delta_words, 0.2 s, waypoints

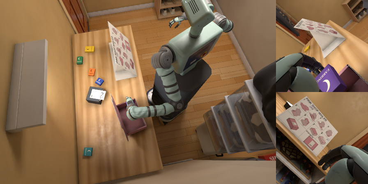R 281 1129 1073, -35 94 -5, -93 -35 -12, 39, tips 13 14 104, 18 65 105, 3 65 105. L -80 1146 375, -6 99 12, 37 13 -92, 50, tips 13 -7 104, 18 -70 105, 4 -70 105. Base. Camera 1300, -2 93 38, 100 2 0

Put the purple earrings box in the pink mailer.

R right 0t500500500i500500500m500500500 L right 10 down 16 near 12 tipright 1 close 15t500489500i500507500m500504500 B500500500
